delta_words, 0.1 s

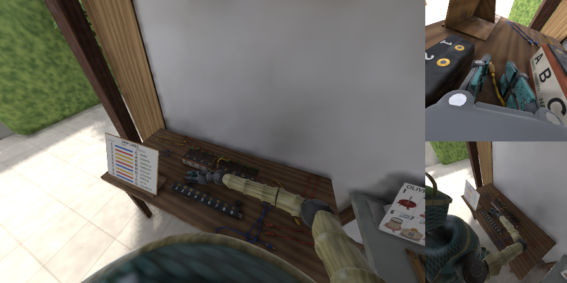R -157 825 566, -88 38 29, 31 -1 95, 32. Base. Head 23 42. Camera 858, 0 66 75, 100 0 0

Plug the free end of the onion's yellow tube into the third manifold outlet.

R left 11 up 1 away 1 tipnear 2 ccw 7 tipright 5 B500500500
